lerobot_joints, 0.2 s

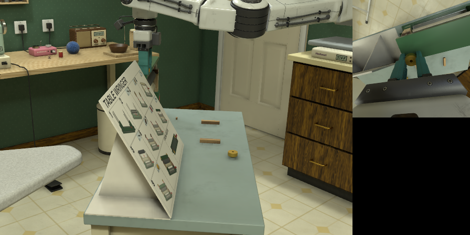R joints -64 82 75 61 -76 -99 163, 854 313 224, 0 0 -100, 37 -93 0, 25. Torso joints 450. Base. Camera 76 1376 517, 50 -80 -32, -84 -53 2
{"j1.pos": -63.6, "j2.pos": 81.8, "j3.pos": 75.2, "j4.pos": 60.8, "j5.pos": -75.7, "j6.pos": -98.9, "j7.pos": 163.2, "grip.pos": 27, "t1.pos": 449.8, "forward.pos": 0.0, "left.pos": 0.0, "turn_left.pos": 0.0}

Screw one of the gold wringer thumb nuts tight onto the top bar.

{"j1.pos": -63.6, "j2.pos": 81.7, "j3.pos": 75.0, "j4.pos": 60.8, "j5.pos": -75.6, "j6.pos": -98.8, "j7.pos": 164.8, "grip.pos": 40, "t1.pos": 449.8, "forward.pos": 0.0, "left.pos": -0.1, "turn_left.pos": 0.0}
